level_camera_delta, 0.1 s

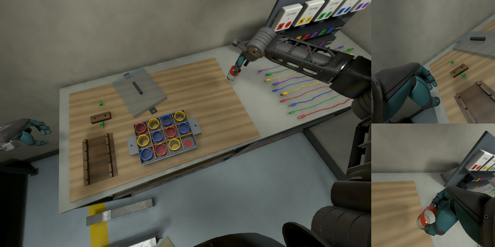R 258 538 541, -20 98 -7, 43 15 89, 45, tips 15 16 125, 24 76 126, 6 76 125, -10 42 56. L -525 497 164, 0 100 0, 33 0 -94, 27, tips 15 -26 124, 23 -68 125, 6 -68 125, -10 -40 66. Base. Camera 697, 0 91 40, 100 0 0

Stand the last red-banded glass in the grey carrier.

R466500452501500497486t501515498i500492499m500493499r500501499 L500500500500500500501t500500500i500500500m500500500r500500500 B500500500
